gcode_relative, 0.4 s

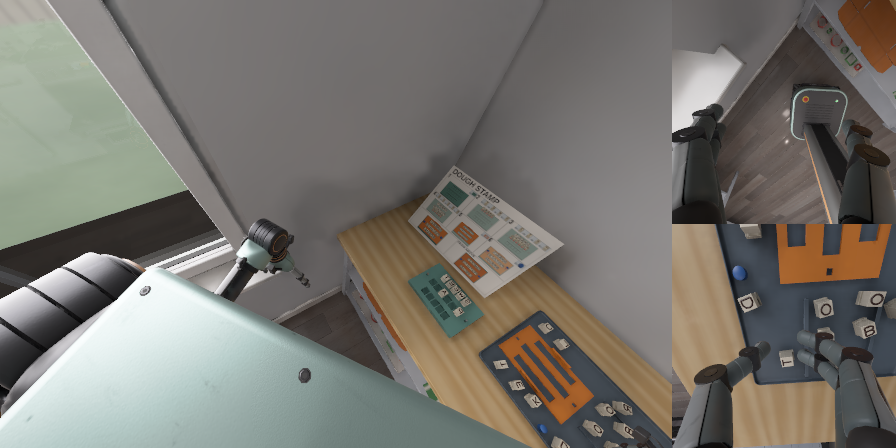R 238 -638 94, 0 0 -100, 74 -67 0, 29, tips 0 -24 146, 12 22 147, -12 23 146. L 322 289 154, 0 0 -100, 0 -100 0, 126, tips 0 75 145, 12 -74 147, -12 -74 147. Base. Camera 118 27 844, 54 23 -81, 39 -92 0

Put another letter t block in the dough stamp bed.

T1 G91 G1 X-33.5 Y-40.2 Z-15.3 A0.2 B-0.1 C4.4 S29.0
T2 G91 G1 X-0.3 Y-0.3 Z0.2
